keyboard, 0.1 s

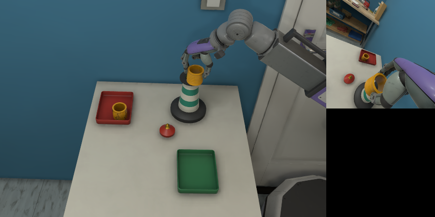R 117 713 873, 0 100 -1, -87 1 50, 46, tips 15 15 122, 24 75 123, 6 75 123, -8 29 64, -17 31 56. Camera 970, 1 71 70, 100 -2 0

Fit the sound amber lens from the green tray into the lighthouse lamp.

> a1 r7 w19 q1 x15
